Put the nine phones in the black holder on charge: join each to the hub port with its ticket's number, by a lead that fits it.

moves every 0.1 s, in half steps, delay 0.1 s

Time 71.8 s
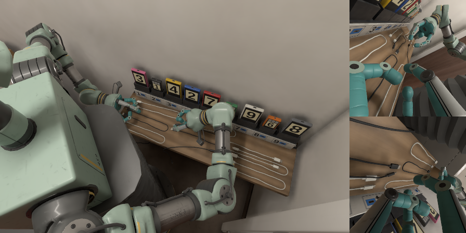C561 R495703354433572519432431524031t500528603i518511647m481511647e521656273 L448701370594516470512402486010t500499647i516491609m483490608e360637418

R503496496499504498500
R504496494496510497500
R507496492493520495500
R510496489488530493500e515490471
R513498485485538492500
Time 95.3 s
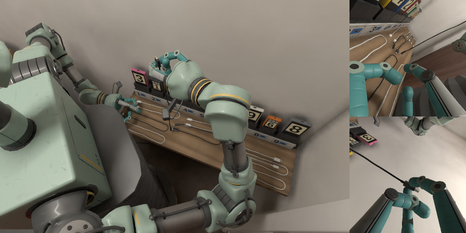C561 R485602347438528574482404521017t500527600i511505645m490505643e530645267 L448701370594516470512402486010t500499647i516491609m483490608e360637418

hold
hold
hold
hold
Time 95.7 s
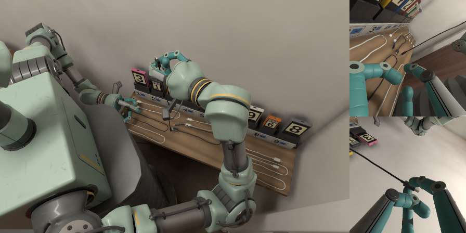C561 R485602347438528574482404521017t500527600i511505645m490505643e530645267 L448701370594516470512402486010t500499647i516491609m483490608e360637418

hold
hold
hold
hold
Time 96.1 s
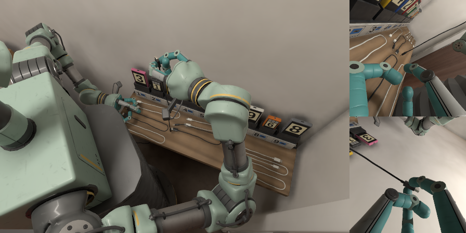C561 R485602347438528574482404521017t500527600i511505645m490505643e530645267 L448701370594516470512402486010t500499647i516491609m483490608e360637418

hold
hold
hold
hold
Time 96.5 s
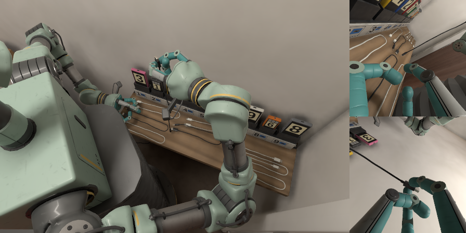C561 R485602347438528574482404521017t500527600i511505645m490505643e530645267 L448701370594516470512402486010t500499647i516491609m483490608e360637418

R501498497500496500500
R505498496500490500500
R511500495499482498500
R517502494498476496500
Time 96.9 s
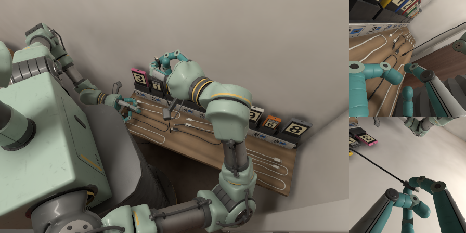C561 R485602347436528572481404521017t500527600i511505645m490505643e530644268 L448701370594516470512402486010t500499647i516491609m483490608e360637418

R522504494497470495500
R525506492497468495500
R525510492497468495500
R525514492497472493500
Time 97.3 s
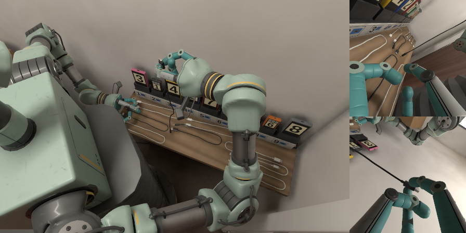C561 R489603346426531560476405519017t500527600i511505645m490505643e531640269 L448701370594516470512402486010t500499647i516491609m483490608e360637418

R524526491495480489500
R526538490494488487500
R525548488493496486500e501504488
R525554488492500484500
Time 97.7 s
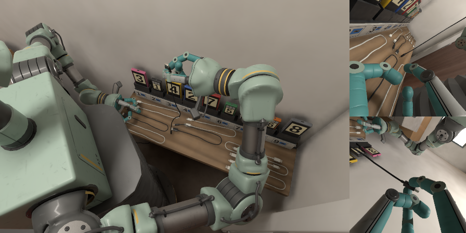C561 R493608345422536551469407518017t500527600i511505645m490505643e532638268 L448701370594516470512402486010t500499647i516491609m483490608e360637418

R527558487493502481500
R527560487492502479500
R527566487491504478500
R527570487490506474500
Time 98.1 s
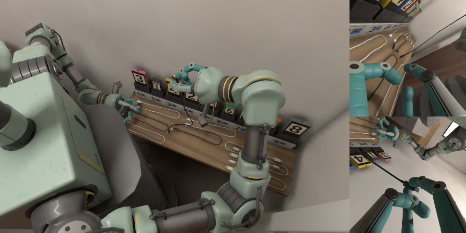C561 R498618344426546550459411522017t500527600i511505645m490505643e533640264 L448701370594516470512402486010t500499647i516491609m483490608e360637418

R531578485489506472500
R530582483487508469500e499514479
R532584483487508469500
R530584483488508466500
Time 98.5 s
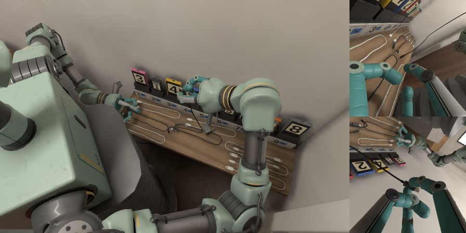C561 R503632342437560549447420530017t500527600i511505645m490505643e532642260 L448701370594516470512402486010t500499647i516491609m483490608e360637418

R529588486486506467500
R525592488485504465500
R520596490483502464500e488526497
R516598492483500464500
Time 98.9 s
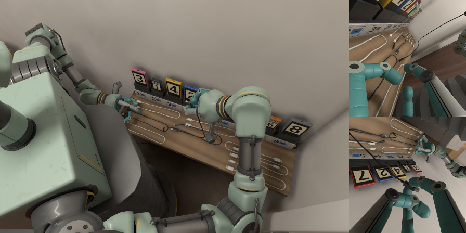C561 R508647340451574545435434537017t500527600i511505645m490505643e531645257 L448701370594516470512402486010t500499647i516491609m483490608e360637418

R514600493483498464500
R513602494482498462500
R508602494484498461500e478538510
R502600495483498460500e474542515
